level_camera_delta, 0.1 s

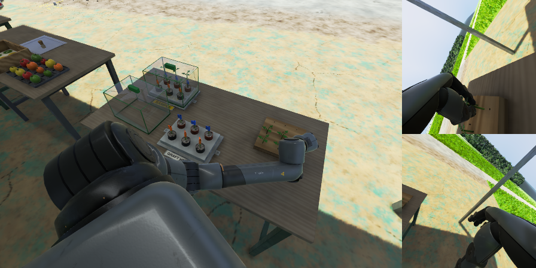R 552 127 -26, 0 100 0, 78 0 62, 96, tips 17 -13 122, 29 106 123, 6 107 125, -18 107 121. L 401 614 443, 9 85 52, -93 25 -26, 0, tips 17 -36 123, 24 -52 125, 6 -44 72, -13 -40 64. Base. Head 52 50. Camera 1517, 0 77 64, 100 0 0

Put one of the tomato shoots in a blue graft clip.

R500500500t500500500 L475476506500499500501t501499499i500502499m500500500r500500500 B500500500 E500500
